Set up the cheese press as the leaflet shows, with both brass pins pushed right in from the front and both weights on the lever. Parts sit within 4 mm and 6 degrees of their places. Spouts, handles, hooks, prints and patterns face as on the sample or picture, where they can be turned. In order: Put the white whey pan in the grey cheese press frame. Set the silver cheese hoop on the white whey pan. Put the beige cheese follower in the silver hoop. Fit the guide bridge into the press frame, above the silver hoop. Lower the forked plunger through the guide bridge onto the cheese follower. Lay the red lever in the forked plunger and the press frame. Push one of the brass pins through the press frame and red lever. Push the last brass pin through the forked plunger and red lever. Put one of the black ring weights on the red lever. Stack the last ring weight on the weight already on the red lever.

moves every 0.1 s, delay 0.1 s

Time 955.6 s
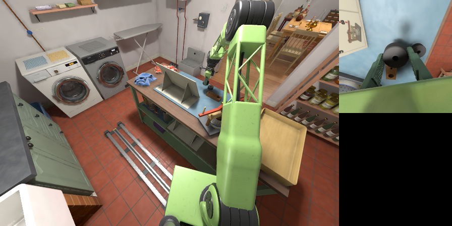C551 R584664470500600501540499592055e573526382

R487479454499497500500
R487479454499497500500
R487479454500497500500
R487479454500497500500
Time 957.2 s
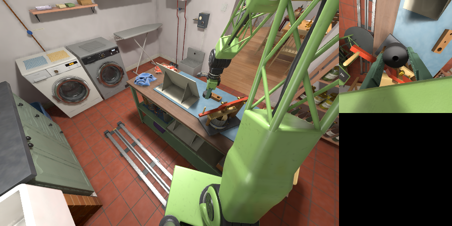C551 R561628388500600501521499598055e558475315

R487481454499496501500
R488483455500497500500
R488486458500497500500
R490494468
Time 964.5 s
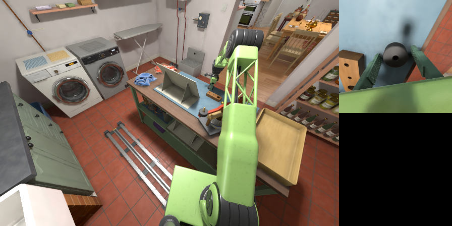C551 R606690487500600500524500597074e587554398

R500500500500500500472
hold
hold
hold
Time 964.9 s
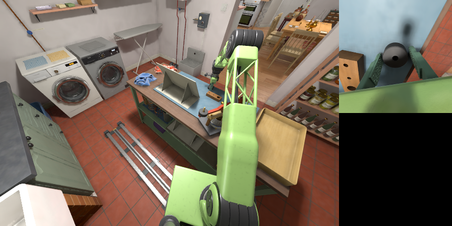C551 R606690487500600500524500597056e587554398

hold
hold
hold
hold
R500488500
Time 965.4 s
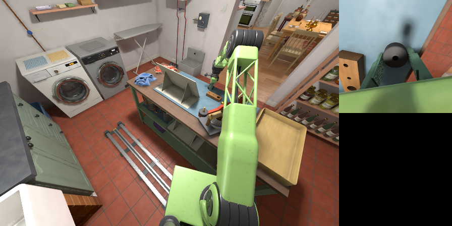C551 R606690487500600501524499597055e587554398

R499476499
R498465495
R496461490
R491461479500499500500
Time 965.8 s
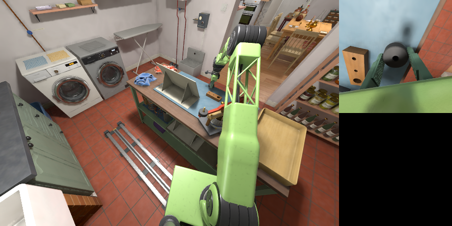C551 R606679485500600500524500597055e586545393

R486464468
R482471460500499499500
R481476457
R481478455
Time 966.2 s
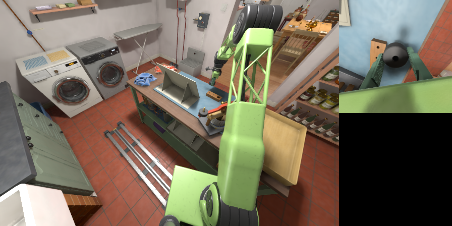C551 R599665471501600501522499597055e581526381

R481479455500499500500
R480480455
R480480455499499500500
R481479455499499500500
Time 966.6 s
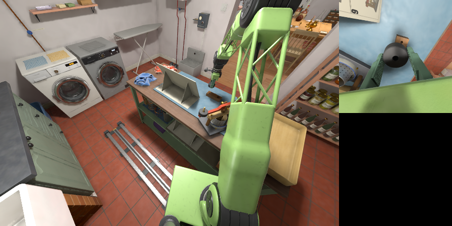C551 R590657451501600502521498598055e575510367

R481479455499499500500
R481479455499499500500
R481480455
R481480455500499500500
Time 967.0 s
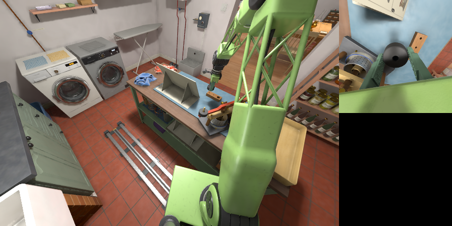C551 R582648431501600501520499598055e570497352

R481479455500498500500
R481479455
R480479456
R480479456499499500500
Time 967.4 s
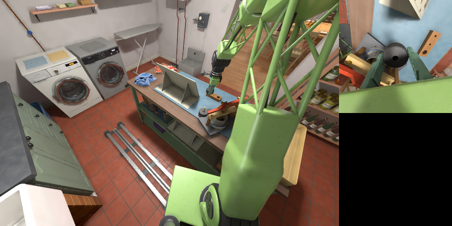C551 R574639411501600502518498598055e564485335

R481479455
R481479455500499500500
R480479455
R480480455499499500500
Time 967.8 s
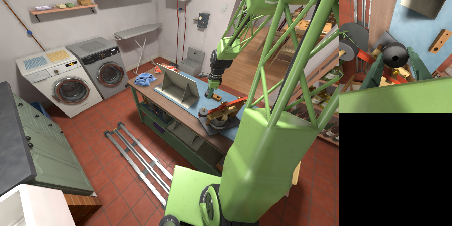C551 R565630391502600502517498599055e559475316

R480481456499499500500
R481483456
R482486458500499500500
R486495468
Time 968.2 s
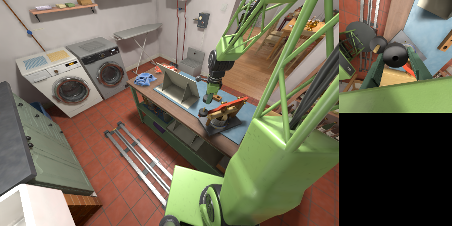C551 R556623371502600502516498599055e555468296

R491502480
R496503492
R498500497
hold
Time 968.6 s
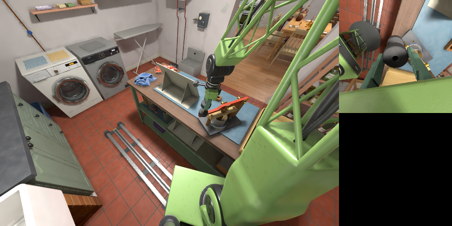C551 R553623363502600501515498599055e554468293

hold
R501503501499500499500
R500507502
R500509503
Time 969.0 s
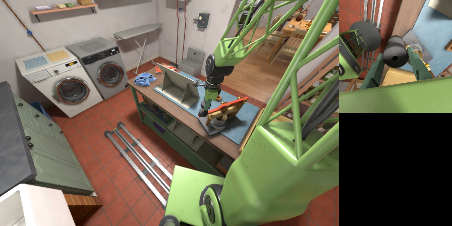C551 R553625363503600501515499599055e554468296

R500509501
R501510499
R501511498
R501512498
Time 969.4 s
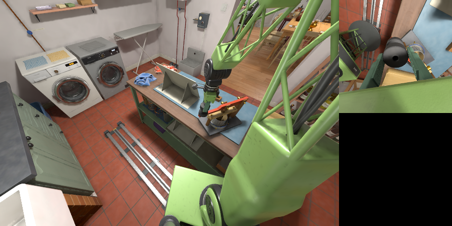C551 R553630363503600501515499599055e554470301

R501513499
R501511500
R501508499
hold
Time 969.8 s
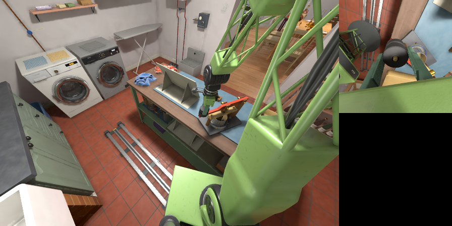C551 R554635363503600501515499599055e554472306

R500500500
hold
hold
hold
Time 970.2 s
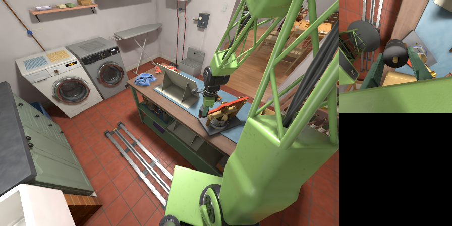C551 R553636363502600501515499599055e554472306

R501500498
R502500496
hold
hold
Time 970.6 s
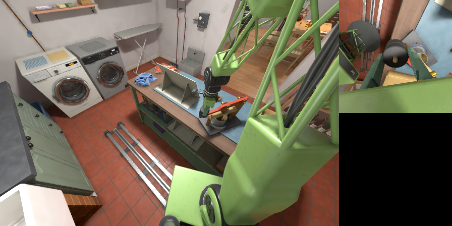C551 R554636362502600501515499599055e554471306

hold
R500501500500499499515
hold
R500500500499500500500
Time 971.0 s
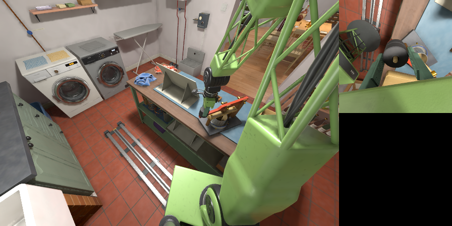C551 R554636362503600501514499599068e554472306

hold
R500495500
R500486500
R500477499
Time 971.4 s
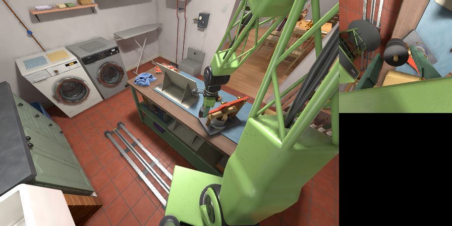C551 R554633362503600500514500599071e554471303

R500471498
R499467497
R498465493
R497464489500500500534
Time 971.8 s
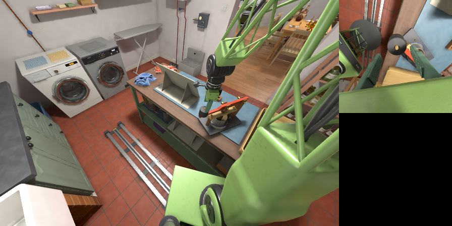C551 R553619360503600500514500599071e554466287

R497463487
R497468488
R498476491
R499486495
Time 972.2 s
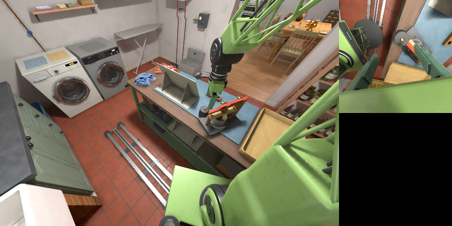C551 R552605355503600500514499599104e554463271

hold
hold
hold
hold
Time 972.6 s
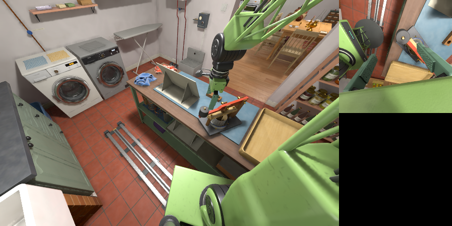C551 R552604355503600500514499599104e554463269

hold
R500500500
hold
hold
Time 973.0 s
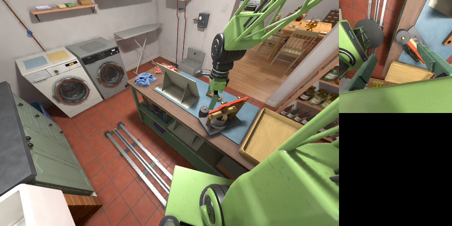C551 R552604355503600500514499599104e554463269

hold
hold
hold
hold
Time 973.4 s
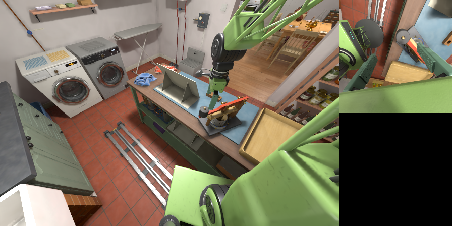C551 R552604355503600500514499599104e554463269

done
